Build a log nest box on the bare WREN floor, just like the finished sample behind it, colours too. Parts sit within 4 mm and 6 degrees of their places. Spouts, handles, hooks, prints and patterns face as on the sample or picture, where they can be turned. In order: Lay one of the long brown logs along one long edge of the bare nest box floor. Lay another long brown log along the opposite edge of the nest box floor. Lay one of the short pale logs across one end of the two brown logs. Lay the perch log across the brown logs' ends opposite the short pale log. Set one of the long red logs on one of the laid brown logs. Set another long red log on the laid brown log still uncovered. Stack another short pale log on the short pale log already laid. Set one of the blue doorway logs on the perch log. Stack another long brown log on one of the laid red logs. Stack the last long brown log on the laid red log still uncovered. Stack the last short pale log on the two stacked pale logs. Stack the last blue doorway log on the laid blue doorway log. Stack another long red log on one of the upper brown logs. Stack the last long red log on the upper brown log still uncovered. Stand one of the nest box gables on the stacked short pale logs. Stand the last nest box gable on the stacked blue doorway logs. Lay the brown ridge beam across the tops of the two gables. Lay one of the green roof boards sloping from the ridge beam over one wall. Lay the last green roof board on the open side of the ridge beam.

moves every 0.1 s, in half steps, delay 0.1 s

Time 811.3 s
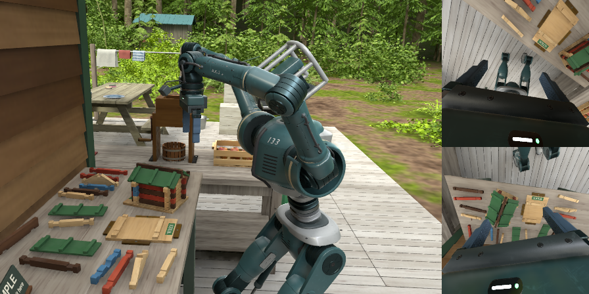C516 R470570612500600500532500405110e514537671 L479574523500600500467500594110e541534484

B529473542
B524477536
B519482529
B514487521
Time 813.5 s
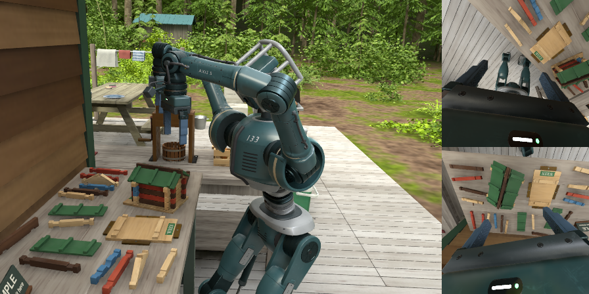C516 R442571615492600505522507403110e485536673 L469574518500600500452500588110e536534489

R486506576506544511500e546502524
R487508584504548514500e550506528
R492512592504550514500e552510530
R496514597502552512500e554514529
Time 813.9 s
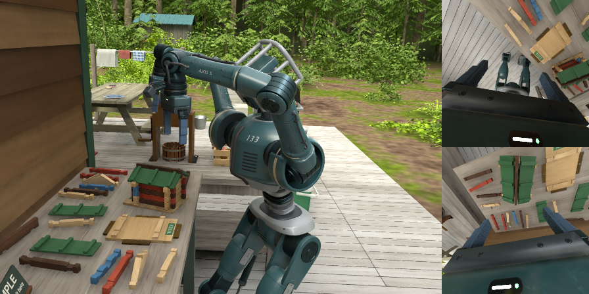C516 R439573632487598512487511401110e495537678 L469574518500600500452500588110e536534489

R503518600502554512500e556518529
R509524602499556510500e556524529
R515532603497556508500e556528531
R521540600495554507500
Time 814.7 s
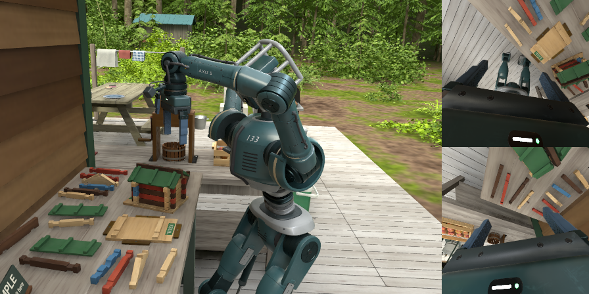C516 R445588674488597519418501443110e519550692 L469574518500600500452500588110e536534489

R536568558490542499500e539550521
R534570546490538497500e535550520
R531570536488534498500e530550516
R530568526490530497500e528550515
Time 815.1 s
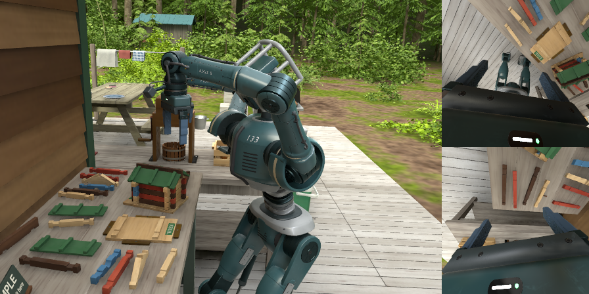C516 R453604686493599514404497472110e528561697 L469574518500600500452500588110e536534489

R527564519490526497500e522546511
R523558509490522497500e519542510
R521552503492520497500e515540508
R516546502494516497500e513536506
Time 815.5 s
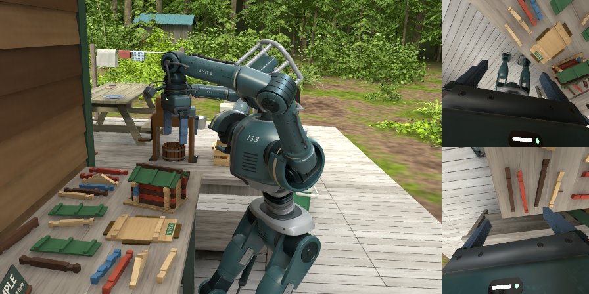C516 R458618690497600506400498492110e534572700 L469574518500600500452500588110e536534489

R512538500494512497500e506526503
R508528497494510497500e506520503
R506520497496506499500e502514502
R504510498e502510502
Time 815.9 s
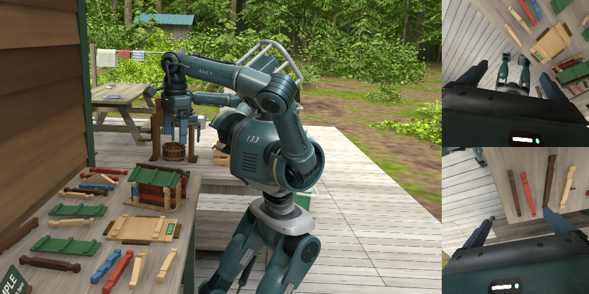C516 R461627690500600501400500503110e536578701 L469574518500600500452500588110e536534489

R502504500500502500500
hold
hold
hold
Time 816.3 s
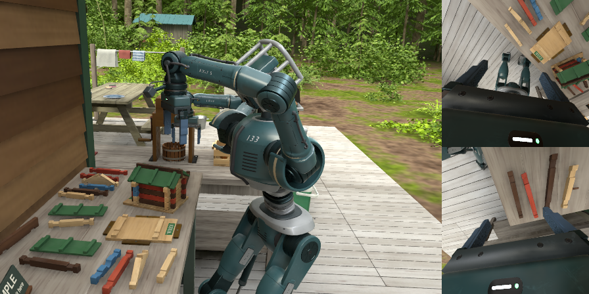C516 R462628690500600500400500505110e536580701 L469574518500600500452500588110e536534489

R500528500500500500460
R500562502500500500460
R500592502500498500460
R502610502500498500460
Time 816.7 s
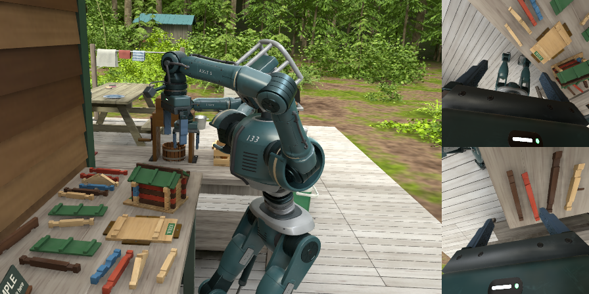C516 R461637690500600500400500504092e537581701 L469574518500600500452500588110e536534489

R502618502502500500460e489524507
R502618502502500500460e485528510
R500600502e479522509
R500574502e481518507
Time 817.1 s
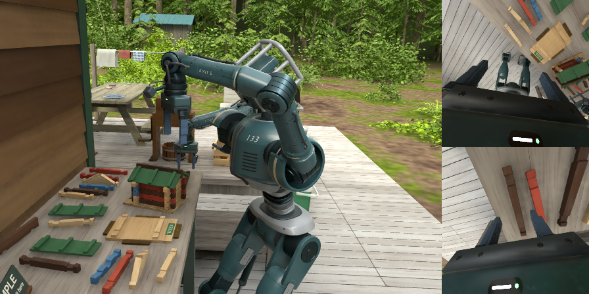C516 R462663690500600500400500503056e534586703 L469574518500600500452500588110e536534489

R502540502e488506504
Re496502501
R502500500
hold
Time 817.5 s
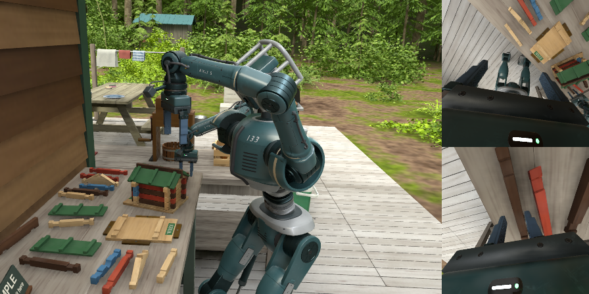C516 R462670690500600500400500503039e531588704 L469574518500600500452500588110e536534489

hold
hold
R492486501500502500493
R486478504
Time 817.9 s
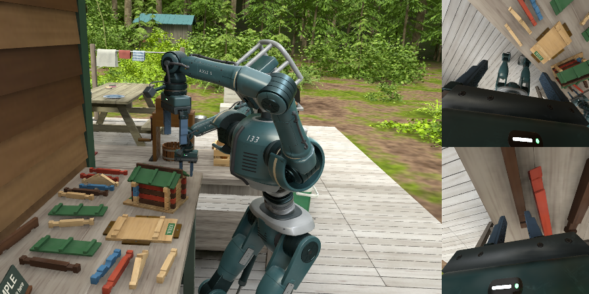C516 R462670690500600500400500504039e531588704 L469574518500600500452500588110e536534489

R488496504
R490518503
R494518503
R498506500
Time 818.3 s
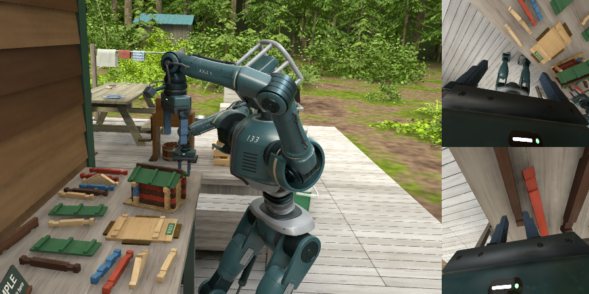C516 R459670691500600500400500504032e529588704 L469574518500600500452500588110e536534489

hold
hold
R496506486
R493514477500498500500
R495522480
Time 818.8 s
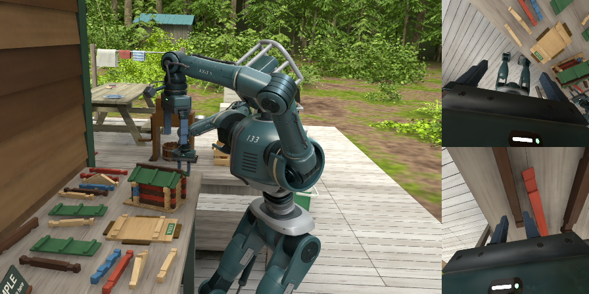C516 R459671689500600500400500504032e528588705 L469574518500600500452500588110e536534489

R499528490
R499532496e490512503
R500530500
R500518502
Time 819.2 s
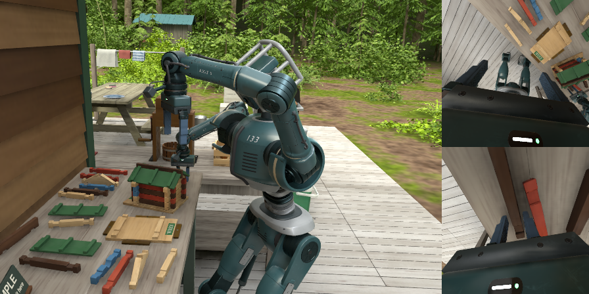C516 R458677686500600500400500503032e524590705 L469574518500600500452500588110e536534489

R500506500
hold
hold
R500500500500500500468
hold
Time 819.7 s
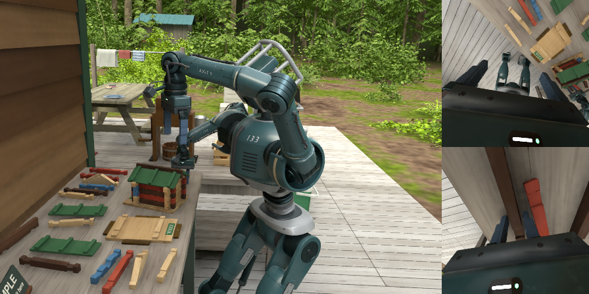C516 R458679687500600500400500503032e524590706 L469574518500600500452500588110e536534489

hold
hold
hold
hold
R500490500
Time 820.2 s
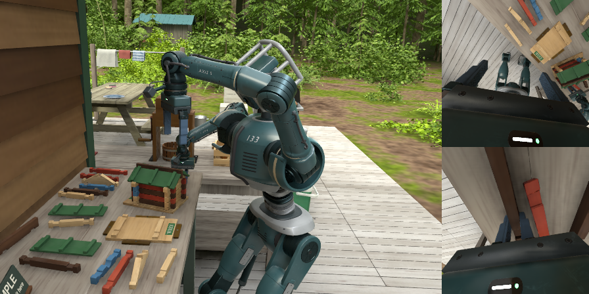C516 R458679687500600500400500503018e524590706 L469574518500600500452500588110e536534489

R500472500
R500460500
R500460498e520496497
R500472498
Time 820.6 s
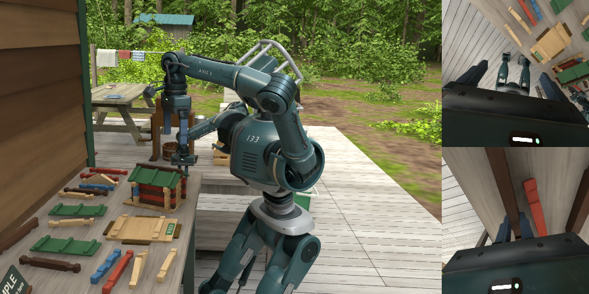C516 R458674687500600500400500503018e526589705 L469574518500600500452500588110e536534489

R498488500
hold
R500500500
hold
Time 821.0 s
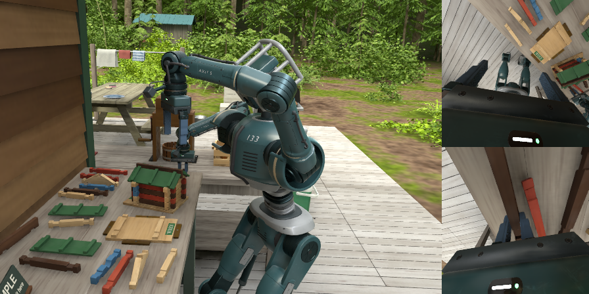C516 R458670687500600500400500503018e527589705 L469574518500600500452500588110e536533489

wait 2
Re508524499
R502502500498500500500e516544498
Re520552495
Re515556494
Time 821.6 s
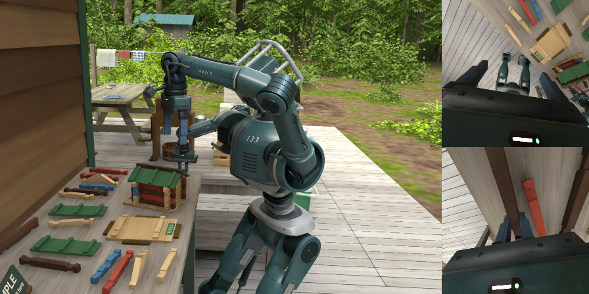C516 R458670687500600500400500503018e529593705 L469574518500600500452500588110e536534489

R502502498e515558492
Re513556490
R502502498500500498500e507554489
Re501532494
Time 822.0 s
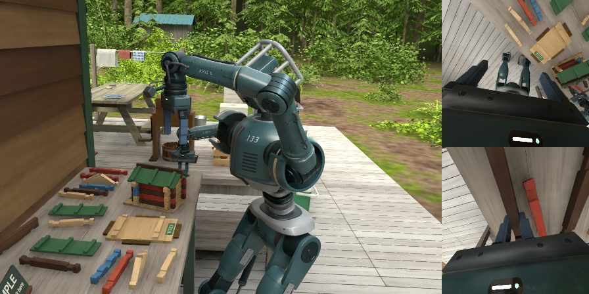C516 R458670687499600500400499503018e532606703 L469574518500600500452500588110e536534489

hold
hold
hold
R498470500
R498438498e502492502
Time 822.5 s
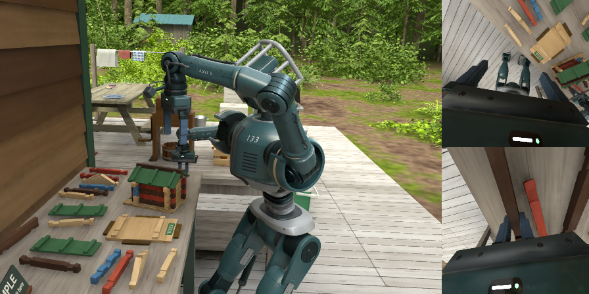C516 R458670687500600500400500504018e533610702 L469574518500600500452500588110e536534489

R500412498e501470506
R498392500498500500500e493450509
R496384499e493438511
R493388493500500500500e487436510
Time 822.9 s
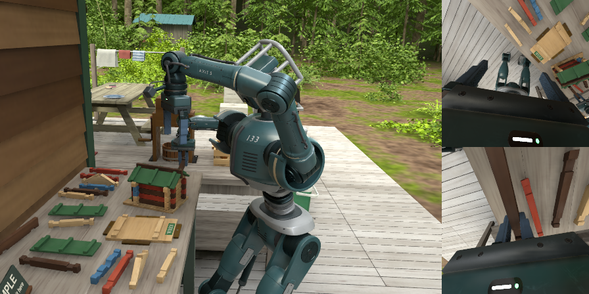C516 R458652687500600500400500504018e532603703 L469574518500600500452500588110e536534489

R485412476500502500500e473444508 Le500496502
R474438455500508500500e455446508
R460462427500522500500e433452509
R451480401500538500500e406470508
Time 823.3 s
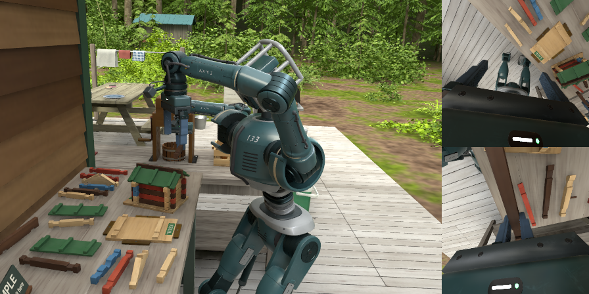C516 R455632682500600500400500506018e526591705 L469574518500600500452500588110e536533490

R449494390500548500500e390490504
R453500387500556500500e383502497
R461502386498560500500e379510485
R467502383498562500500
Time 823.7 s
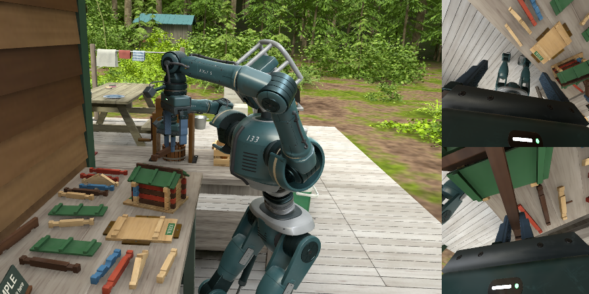C516 R445630658500600501408500540018e503587706 L469574518500600500452500588110e536534490

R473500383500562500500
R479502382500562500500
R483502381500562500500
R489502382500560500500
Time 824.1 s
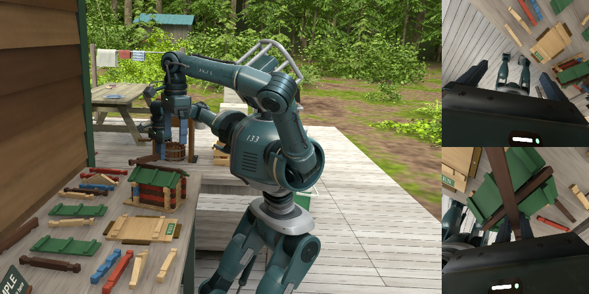C516 R439630632500600500436500577018e474592697 L469574518500600500452500588110e536533489

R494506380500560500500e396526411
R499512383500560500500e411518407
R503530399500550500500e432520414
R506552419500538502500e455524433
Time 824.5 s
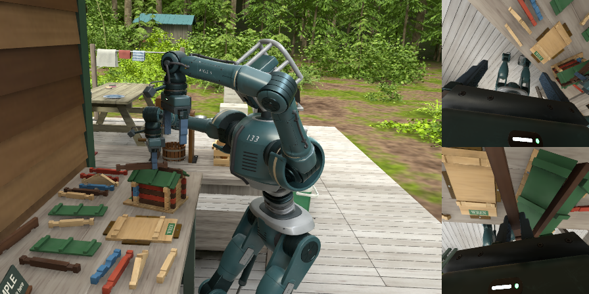C516 R438631606500600500477500597018e451598678 L469574518500600500452500588110e536533489

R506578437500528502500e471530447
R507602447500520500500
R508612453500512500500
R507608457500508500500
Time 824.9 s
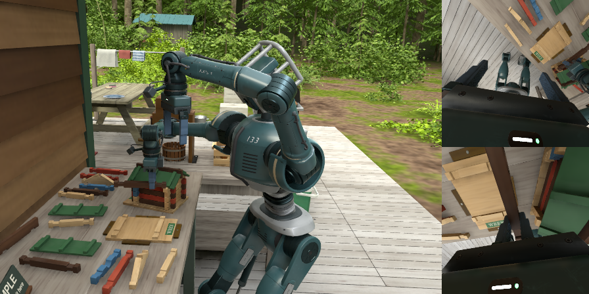C516 R439644592500600501498499600018e443605665 L469574518500600500452500588110e536534490

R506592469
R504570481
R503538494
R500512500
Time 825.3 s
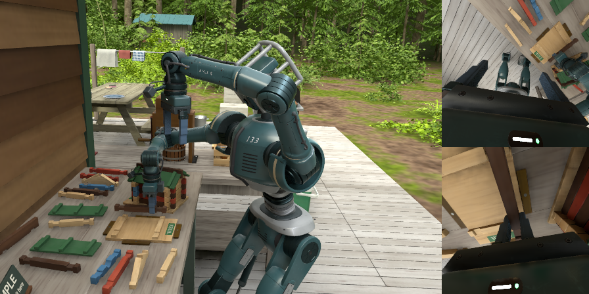C516 R440668583501600501503499600018e442614659 L469574518500600500452500588110e536534490

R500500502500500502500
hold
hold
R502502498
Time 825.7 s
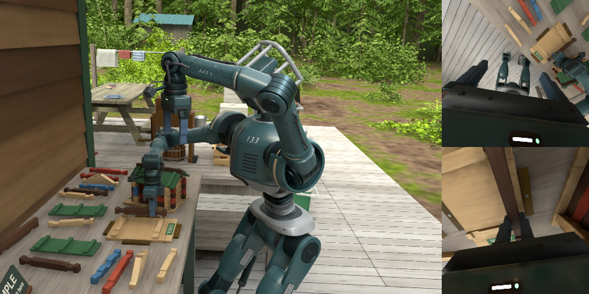C516 R441669583500600500503500600018e442615659 L469574518500600500452500588110e536534490

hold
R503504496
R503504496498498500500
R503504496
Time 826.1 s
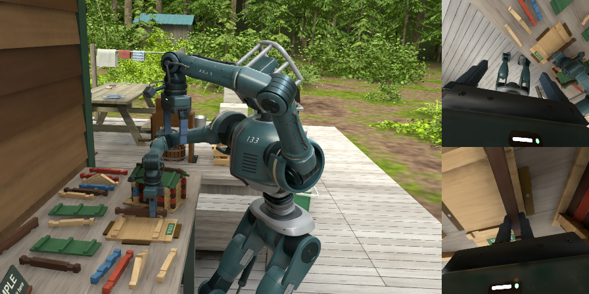C516 R441670582500600500503500600018e442615658 L469574518500600500452500588110e536534490

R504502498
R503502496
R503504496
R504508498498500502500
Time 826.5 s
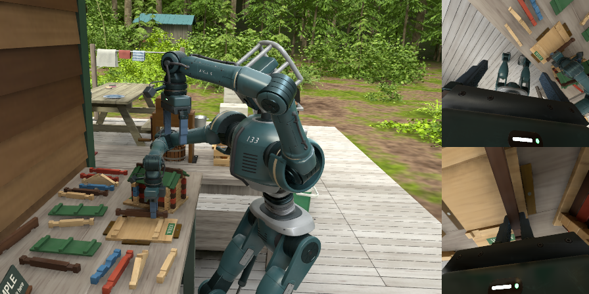C516 R442670582499600500502501600018e442615658 L469574518500600500452500588110e536534490

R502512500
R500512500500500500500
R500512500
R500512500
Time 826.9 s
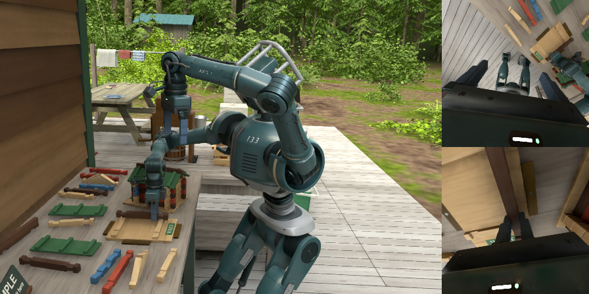C516 R442672581499600499502501600018e442616658 L469574518500600500452500588110e536534490

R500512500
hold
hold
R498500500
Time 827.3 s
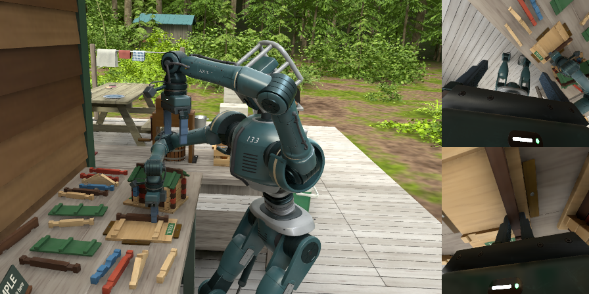C516 R442675581499600499502501600018e442617658 L469574518500600500452500588110e536534490

hold
R500500500500500500520
R500500500
hold
hold
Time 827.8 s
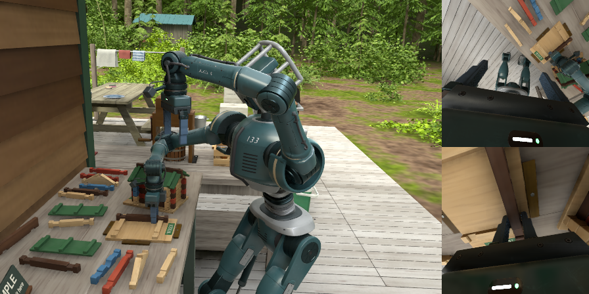C516 R442675581499600499502501600030e442617658 L469574518500600500452500588110e536534490

R500496500
R500474500
R501446504
R498420518500498500500
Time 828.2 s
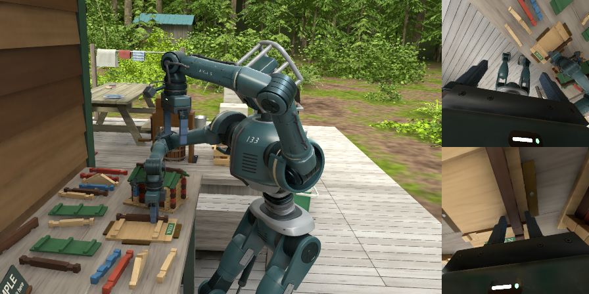C516 R442672581499600499502501600038e442617658 L469574518500600500452500588110e536534490

R494404535500496500500
R490398548500492498500
R491400558500486498500e519448552
R490404564500480500500e525450555
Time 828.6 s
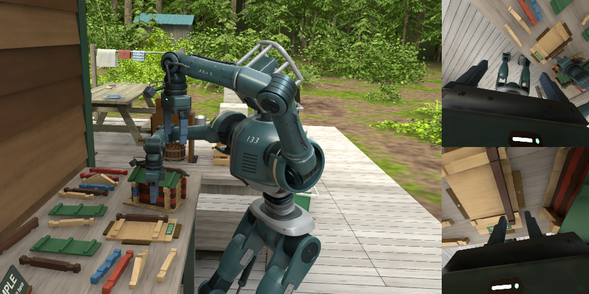C516 R441653588499600499499501600038e443608665 L469574518500600500452500588110e536534490

R489410570500472500500e532456556
R487436584500462498500
R483462599500456498500
R482480611500452500500
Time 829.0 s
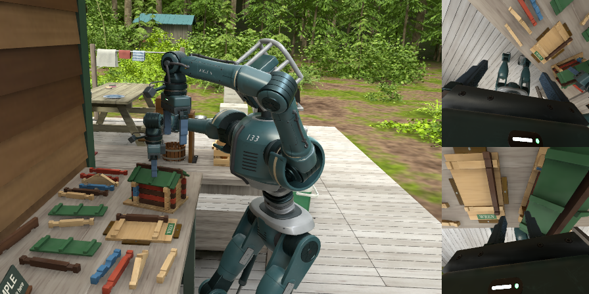C516 R438634605499600499477501597038e451598678 L469574518501600500452500588110e536533489

R481490615500448500500
R481496617500446500500
R481500617500446502500e590480555
R481500617500446502500
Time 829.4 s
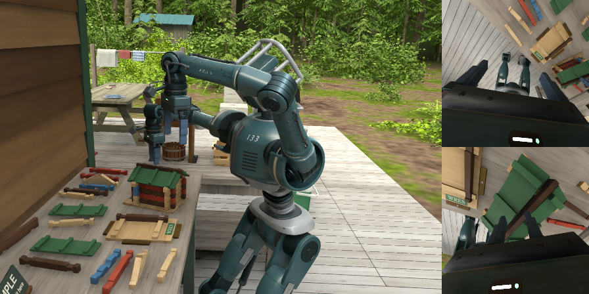C516 R434631630500600499442501582038e470592695 L469574518500600500452500588110e536533489

R481502617502446500500
R483508615502448502500
R482516609500450502500
R484540595500456500500e542494511
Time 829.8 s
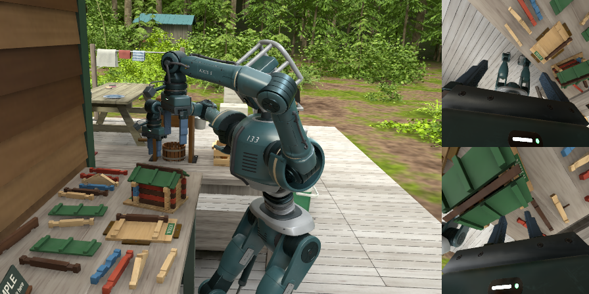C516 R430632656500600499415500553038e488588703 L469574518500600500452500588110e536534490

R488566580502464500500e531500508
R489584572502472502500
R489592568502478502500
R490596564502484502500
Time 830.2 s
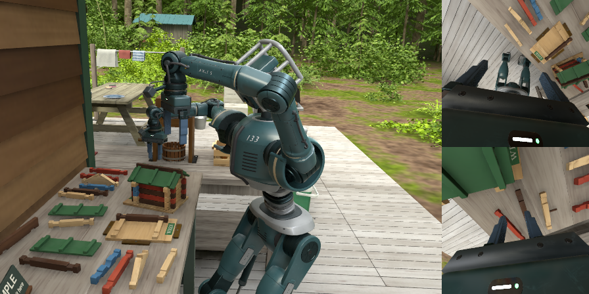C516 R427646674500600499404500527038e496587705 L469574518500600500452500588110e536533489

R491594556502490502500
R494582535
R498564516
R501536506
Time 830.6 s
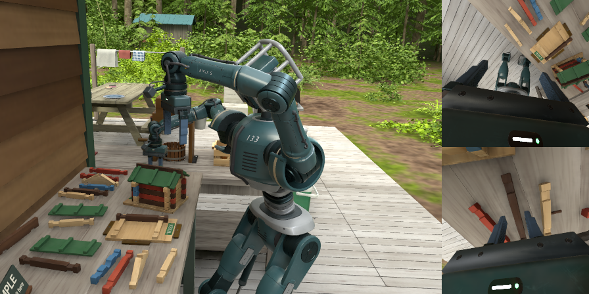C516 R425666686500600500402500519038e494587704 L469574518500600500452500588110e536533489

hold
hold
hold
hold
R501516496500498500500
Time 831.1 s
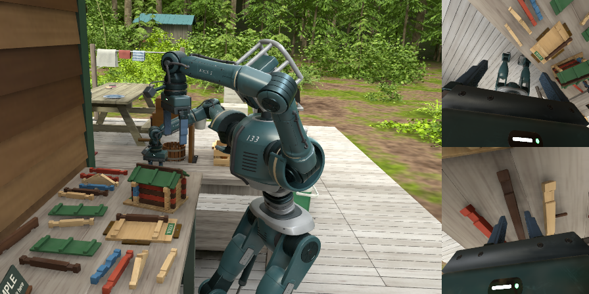C516 R425671686500600500402500519038e493587704 L469574518500600500452500588110e536533489

R501532494500496500500
R502536498
R500532500
R500520500
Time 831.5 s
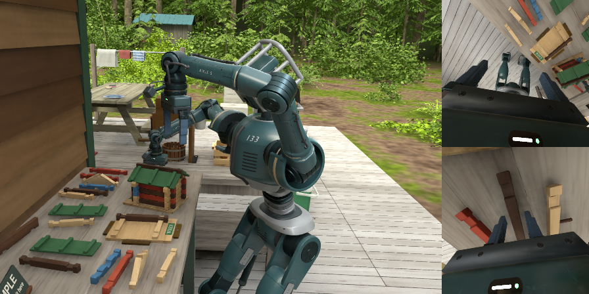C516 R425676686500600500402500517038e491587704 L469574518500600500452500588110e536533489

hold
hold
hold
R500498500500500500462
hold
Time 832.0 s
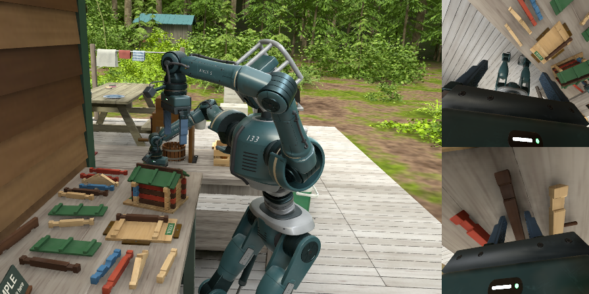C516 R425679685500600500402500517038e490588703 L469574518500600500452500588110e536533489

R500500500
hold
hold
hold
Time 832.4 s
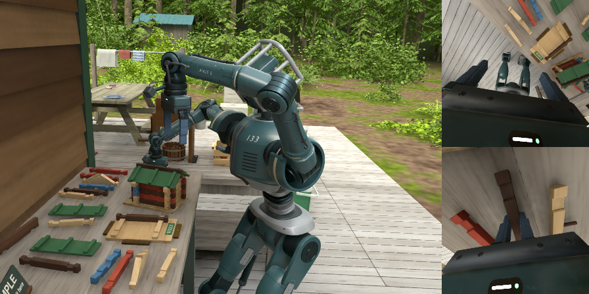C516 R425679685500600500402500517018e490588704 L469574518500600500452500588110e536533489

R500486500e508506503
R500460500
R500430498
R499404496
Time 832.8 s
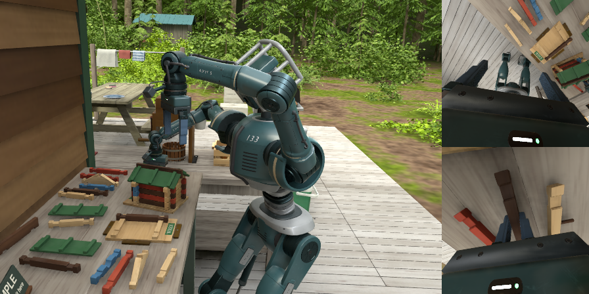C516 R425675686499600500402499517018e492588704 L469574518501600500452500588110e536533489

R499388496498500498500
R500382498e521496503
R499384496e512504502
R501392494e504506501
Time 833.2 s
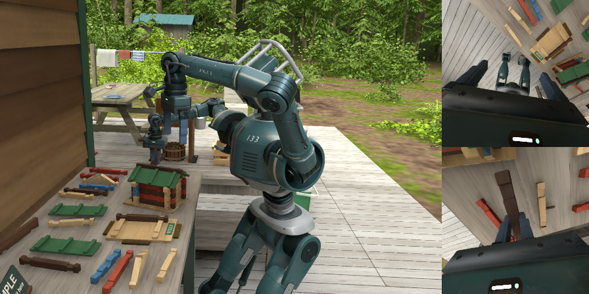C516 R425651685500600500402500517018e498586705 L469574518500600500452500588110e536533490

R506416481e494500499
R509444459e492502499
R515470431
R522486404
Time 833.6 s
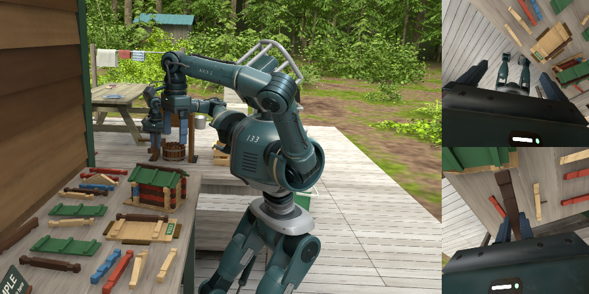C516 R426633683500600500402500518018e498586705 L469574518500600500452500588110e536533490

R524496388
R523500382
R519500381498508498500
R517500379498518498500
